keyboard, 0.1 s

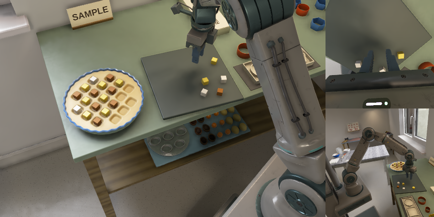R 116 744 743, -1 100 0, 46 0 89, 27. Camera 829, 0 81 58, 100 -1 0

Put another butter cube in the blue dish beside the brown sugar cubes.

> d15 f3 w9 q1
